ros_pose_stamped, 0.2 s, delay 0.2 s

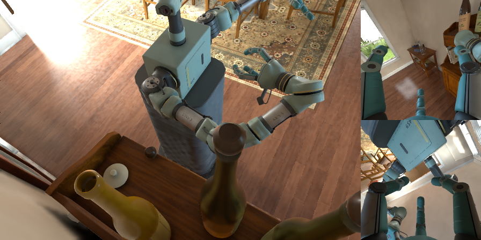R 331 -47 1404, -94 29 -19, -28 -31 91, 53, tips 0 -36 146, 29 17 146, -29 17 146. L 454 194 1521, 87 -48 -10, -45 -87 21, 142, tips 0 82 147, 71 -41 147, -71 -41 147. Camera 537 -654 2057, -36 40 -84, 85 52 -11
right_pose: {position: {x: 0.3312, y: -0.0472, z: 1.4036}, orientation: {x: 0.570, y: -0.520, z: -0.576, w: 0.269}}
right_gripper: {position: 0.0532}
right_thumb: {thumb_x: 0.0000, thumb_y: -0.0364, thumb_z: 0.1463}
right_index: {index_x: 0.0292, index_y: 0.0167, index_z: 0.1458}
right_middle: {middle_x: -0.0294, middle_y: 0.0166, middle_z: 0.1458}
left_pose: {position: {x: 0.4537, y: 0.1943, z: 1.5206}, orientation: {x: 0.734, y: -0.105, z: 0.629, w: 0.234}}
left_gripper: {position: 0.1421}
left_thumb: {thumb_x: 0.0000, thumb_y: 0.0820, thumb_z: 0.1466}
left_index: {index_x: 0.0711, index_y: -0.0410, index_z: 0.1465}
left_middle: {middle_x: -0.0711, middle_y: -0.0410, middle_z: 0.1465}

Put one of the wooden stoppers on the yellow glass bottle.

right_pose: {position: {x: 0.2956, y: -0.0889, z: 1.4168}, orientation: {x: 0.678, y: -0.264, z: -0.657, w: 0.199}}
right_gripper: {position: 0.0584}
right_thumb: {thumb_x: 0.0000, thumb_y: -0.0374, thumb_z: 0.1468}
right_index: {index_x: 0.0324, index_y: 0.0184, index_z: 0.1463}
right_middle: {middle_x: -0.0328, middle_y: 0.0183, middle_z: 0.1463}
left_pose: {position: {x: 0.4538, y: 0.1944, z: 1.5206}, orientation: {x: 0.733, y: -0.106, z: 0.629, w: 0.234}}
